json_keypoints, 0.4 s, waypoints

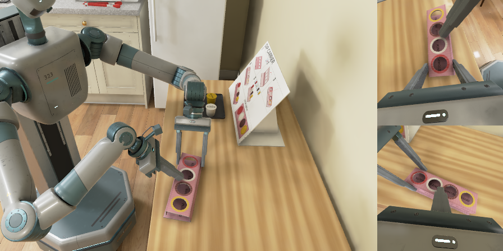R 672 -82 55, 54 35 -76, 55 -84 0, 0. L 667 19 27, 21 -51 -84, -94 -33 -3, 79. Base. Camera 990 -669 834, -34 69 -64, 89 45 2
{"right": {"points": [607.3, -123.9, 146.3, 666.8, -73.1, 54.7, 677.7, -89.9, 54.7]}, "left": {"points": [642.2, 79.3, 127.9, 620.3, 2.2, 25.8, 713.9, 34.8, 29.2]}, "base": [0.0, 0.0, 0.000]}

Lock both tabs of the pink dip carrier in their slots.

{"right": {"points": [607.8, -123.9, 144.7, 666.7, -73.4, 52.7, 677.7, -90.1, 52.7]}, "left": {"points": [643.5, 78.3, 120.7, 622.7, 3.1, 19.8, 704.6, 30.9, 19.3]}, "base": [-0.1, 0.0, 0.000]}
